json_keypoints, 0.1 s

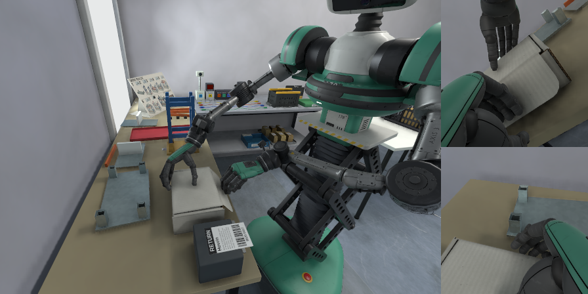R 590 -104 86, 11 61 -79, 96 -26 -7, 66, tips 16 6 124, 21 87 126, 4 87 126, -12 88 122, -28 91 108. L 426 -69 38, 38 -10 -92, -89 24 -40, 22, tips 15 -27 124, 21 -63 124, 4 -64 124, -12 -66 122, -28 -68 109. Base. Camera 735 395 501, -44 -77 -47, -88 48 4
{"right": {"points": [577.5, -177.2, 180.8, 548.7, -93.1, 89.5, 631.5, -115.2, 83.4], "thumb": [15.7, 6.1, 124.0], "index": [20.9, 86.6, 125.6], "middle": [4.1, 87.4, 125.6], "ring": [-12.4, 88.0, 121.6], "little": [-27.8, 91.5, 108.4]}, "left": {"points": [379.3, -56.4, 148.4, 407.0, -63.6, 30.0, 444.0, -73.5, 46.6], "thumb": [14.8, -26.8, 124.2], "index": [20.6, -63.1, 124.4], "middle": [4.1, -64.2, 124.0], "ring": [-12.1, -66.1, 121.9], "little": [-27.9, -67.8, 109.4]}, "base": [0.0, 0.0, 0.000]}

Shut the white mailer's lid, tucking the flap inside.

{"right": {"points": [585.6, -179.2, 180.2, 551.4, -93.6, 92.1, 633.3, -116.3, 80.1], "thumb": [14.7, 5.9, 123.8], "index": [20.9, 86.7, 125.6], "middle": [4.1, 86.6, 124.8], "ring": [-12.3, 87.4, 121.6], "little": [-29.8, 95.5, 106.4]}, "left": {"points": [359.2, -54.0, 146.0, 386.2, -61.2, 27.3, 424.6, -71.4, 44.6], "thumb": [14.8, -28.8, 124.2], "index": [20.6, -65.1, 125.4], "middle": [4.1, -66.2, 125.0], "ring": [-12.1, -65.4, 121.9], "little": [-27.8, -67.0, 109.4]}, "base": [0.1, 0.0, 0.000]}
